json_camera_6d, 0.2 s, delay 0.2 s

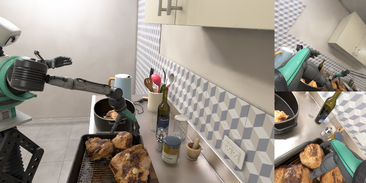R -67 195 968, -24 95 21, 84 10 53, 96, tips 15 -12 123, 21 106 124, 4 107 125, -13 107 122, -28 104 102. L -506 -189 1345, 58 35 -73, -77 54 -35, 96, tips 15 12 123, 21 -106 124, 4 -106 125, -13 -107 122, -28 -104 102. Camera 664, 4 -95 -32
{"right": {"position": [-0.067, 0.195, 0.968], "rotation": [-0.485, -0.306, 0.820, 0.840, 0.097, 0.533], "gripper": 0.096, "thumb": [0.015, -0.012, 0.123], "index": [0.021, 0.106, 0.124], "middle": [0.004, 0.107, 0.125], "ring": [-0.013, 0.107, 0.122], "little": [-0.028, 0.104, 0.102]}, "left": {"position": [-0.506, -0.189, 1.345], "rotation": [-0.273, -0.763, -0.586, -0.766, 0.541, -0.348], "gripper": 0.096, "thumb": [0.015, 0.012, 0.123], "index": [0.021, -0.106, 0.124], "middle": [0.004, -0.106, 0.125], "ring": [-0.013, -0.107, 0.122], "little": [-0.028, -0.104, 0.102]}}

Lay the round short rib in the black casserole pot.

{"right": {"position": [-0.067, 0.214, 0.975], "rotation": [-0.499, -0.303, 0.812, 0.832, 0.093, 0.547], "gripper": 0.095, "thumb": [0.015, -0.003, 0.125], "index": [0.021, 0.101, 0.125], "middle": [0.004, 0.103, 0.125], "ring": [-0.013, 0.104, 0.122], "little": [-0.028, 0.103, 0.103]}, "left": {"position": [-0.506, -0.190, 1.345], "rotation": [-0.273, -0.764, -0.585, -0.765, 0.541, -0.349], "gripper": 0.096, "thumb": [0.015, 0.012, 0.123], "index": [0.021, -0.106, 0.124], "middle": [0.004, -0.106, 0.125], "ring": [-0.013, -0.107, 0.122], "little": [-0.028, -0.104, 0.102]}}
